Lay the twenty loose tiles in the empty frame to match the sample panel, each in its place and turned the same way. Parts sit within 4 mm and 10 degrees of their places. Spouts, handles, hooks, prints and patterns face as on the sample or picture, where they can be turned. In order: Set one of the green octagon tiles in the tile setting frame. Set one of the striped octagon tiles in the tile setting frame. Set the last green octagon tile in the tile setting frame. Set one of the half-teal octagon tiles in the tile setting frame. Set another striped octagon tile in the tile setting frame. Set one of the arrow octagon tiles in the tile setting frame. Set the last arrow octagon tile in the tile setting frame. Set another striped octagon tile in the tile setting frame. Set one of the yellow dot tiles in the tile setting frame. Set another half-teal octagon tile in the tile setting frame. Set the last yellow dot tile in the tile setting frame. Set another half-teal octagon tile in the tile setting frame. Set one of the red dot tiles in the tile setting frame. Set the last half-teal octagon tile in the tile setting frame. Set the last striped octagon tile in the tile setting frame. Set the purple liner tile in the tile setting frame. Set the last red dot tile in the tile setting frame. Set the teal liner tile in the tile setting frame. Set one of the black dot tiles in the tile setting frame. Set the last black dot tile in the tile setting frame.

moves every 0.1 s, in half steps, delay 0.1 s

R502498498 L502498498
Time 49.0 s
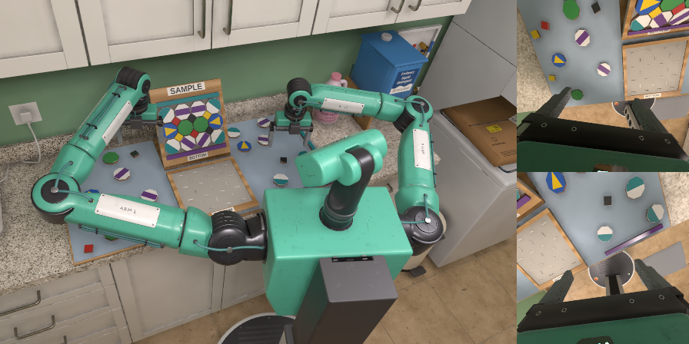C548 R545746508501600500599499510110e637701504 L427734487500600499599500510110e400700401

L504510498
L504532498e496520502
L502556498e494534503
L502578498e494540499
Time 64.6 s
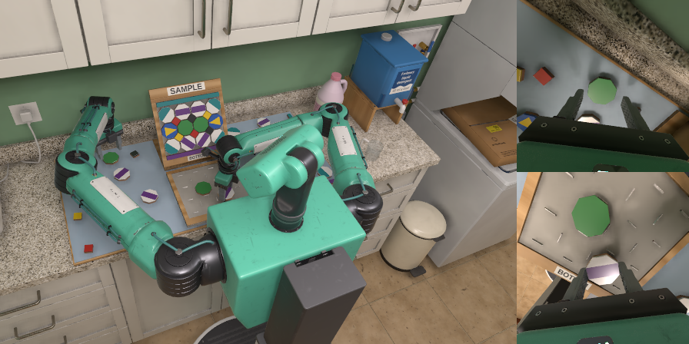C548 R496793489501600500536500593055e582727522 L386794529500600499569500572068e396719438

R500514498 L502522498
R502512498 L502520498
R502510498 L502516498
R502508498500498502510 L502510498500500500478
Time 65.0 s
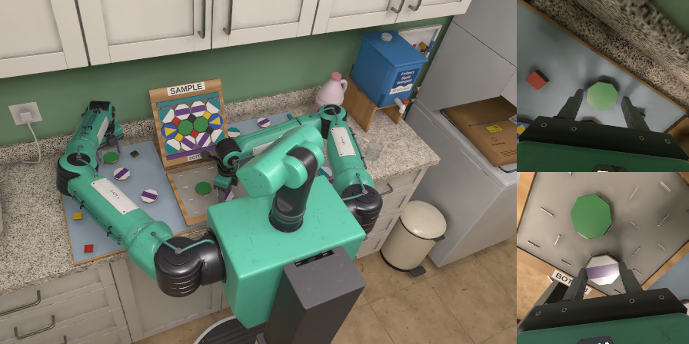C548 R496796489501600500536500593055e582728522 L386799529500600499570500572068e396721439

R502504500500498502507
R502500500500500500500
hold
R502494498 L502494498
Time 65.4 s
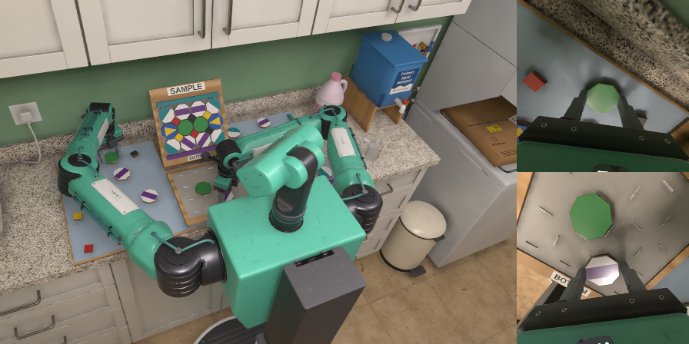C548 R496797489501600500536500593062e582729522 L386800529500600499570500572055e396723439

R506478499500502500500 L504476498
R513460507500506500500 L509456493500498502500
R540454527500514500500 L534444478500494502500e486462482
R568460548500522500506 L564444462500490500500e479454472
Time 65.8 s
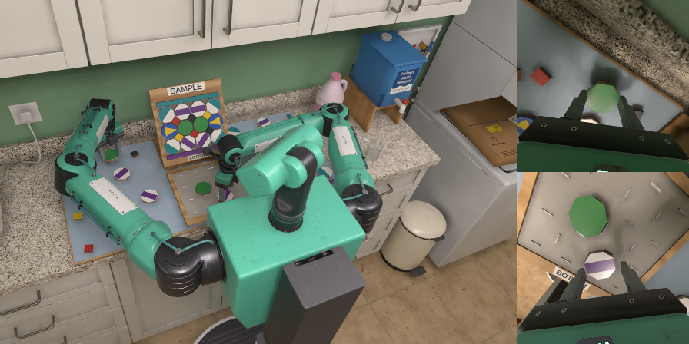C548 R498791491501600500539500592062e583727522 L387794528499600499569501573055e395720438

R590476564500526500500 L591458451500490498500e478460468
R599490573500530500500 L606478445500488498500
R602496576500530500500e616490478 L614492446498488500500
R602500576500530500500 L617498448498488500500
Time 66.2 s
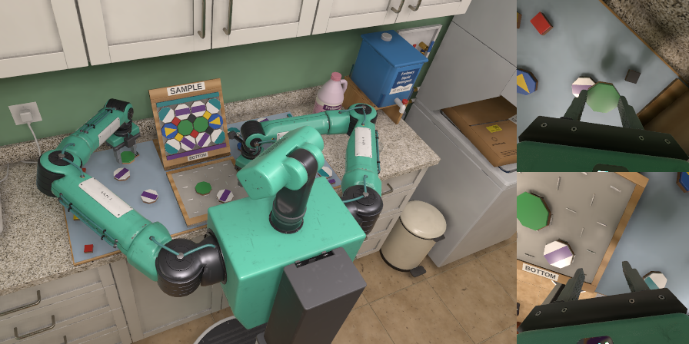C548 R520787507500600499559500580068e612723519 L410787516499600499562501579055e389710428

R602500576502530500500 L619500453500488498500e505486505
R602498576502530500500 L620498459500486498500e512484517
R602498576500530498500 L622498463500486498500e522488530
R600500577500532498500 L623500467500488500500e529492537
